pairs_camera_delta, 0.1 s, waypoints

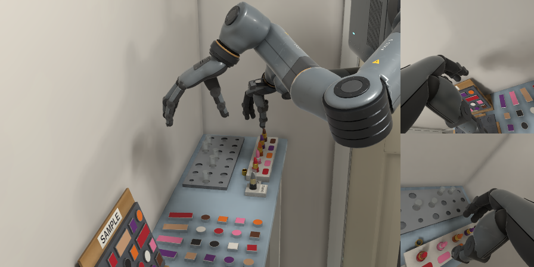R 168 -44 1651, 4 91 42, -42 -37 83, 58, tips 17 9 124, 27 84 125, 6 84 125, -13 40 67. L -7 -43 1184, 4 91 42, 100 -6 4, 96, tips 17 13 122, 29 -106 123, 6 -107 125, -18 -107 121. Base. Camera 821, -4 -91 -42

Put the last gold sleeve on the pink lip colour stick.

R: position x=-9 y=+16 z=+2 rotation rx=-0.2 ry=+3.1 rz=+0.9 grip=-27 thumb thumb_x=+0 thumb_y=+13 thumb_z=+0 index index_x=-1 index_y=-16 index_z=+0 middle middle_x=+0 middle_y=-16 middle_z=+0 ring ring_x=+0 ring_y=+0 ring_z=+1 | L: position x=+0 y=+1 z=+0 | base forward=+0 left=+0 turn_left=+0.0
